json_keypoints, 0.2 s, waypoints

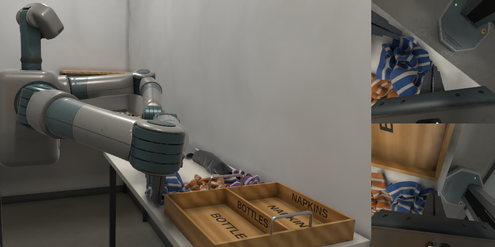R 409 -243 23, 0 24 -97, -100 -8 -2, 2. L 437 -96 13, -1 0 -100, -71 70 0, 4. Base. Camera 47 -1274 445, 40 90 -16, 92 -40 4
{"right": {"points": [409.3, -271.8, 139.8, 419.9, -242.1, 23.5, 398.2, -243.9, 23.1]}, "left": {"points": [438.1, -96.1, 133.2, 428.9, -88.0, 13.3, 446.0, -104.7, 13.2]}, "base": [0.0, 0.0, 0.000]}

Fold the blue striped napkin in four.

{"right": {"points": [409.0, -272.6, 139.1, 418.8, -243.0, 22.8, 398.9, -244.7, 22.4]}, "left": {"points": [439.4, -97.5, 131.2, 432.1, -90.2, 11.3, 446.4, -104.1, 11.2]}, "base": [-0.2, -0.1, 0.000]}
